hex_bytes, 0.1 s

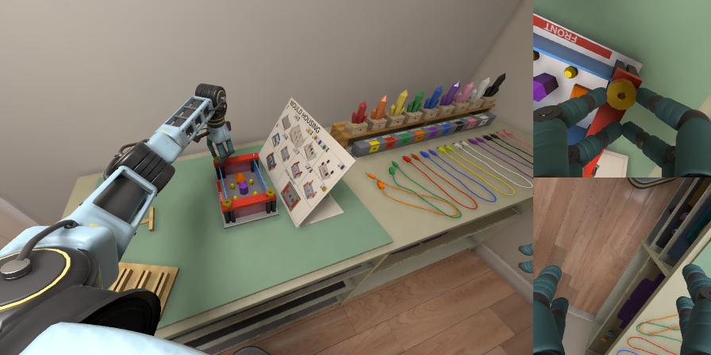R 473 330 103, 0 100 0, -76 0 65, 112, tips 19 -66 131, 19 66 131, -19 66 131, -19 -66 131. L -163 486 593, -1 100 -1, -65 0 76, 22, tips 19 19 131, 19 -20 130, -19 -6 126, -19 7 126. Base. Head 27 45. Camera 603, 0 71 70, 100 0 0

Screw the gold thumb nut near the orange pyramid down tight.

8008008008008008000008008008008008008008008008008008008008097CE7FF7F6801ACEEEB8008008008007EC80B8007F380D80081A811800800800800800
